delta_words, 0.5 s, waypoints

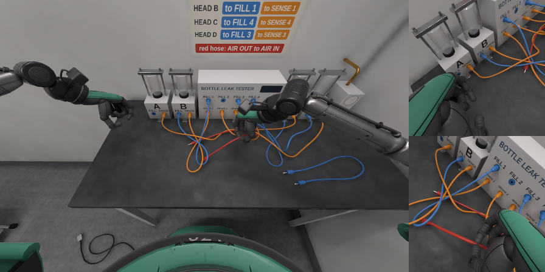R 124 390 301, -9 97 -24, -33 20 92, 0, tips 18 36 106, 19 52 108, 7 45 63, -10 43 56, -22 41 51. L -269 347 334, 24 93 -27, -34 -18 -92, 14, tips 17 -27 106, 17 -67 107, 7 -44 74, -10 -40 66, -21 -39 60. Base. Head 0 47. Camera 1351, 0 78 63, 100 0 0

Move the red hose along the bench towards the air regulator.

R right 0t501511494i503489493m500500500r500500500l500500500 L right 0 open 1t500500500i500500500m500500500r500500500l499500500 B500500500
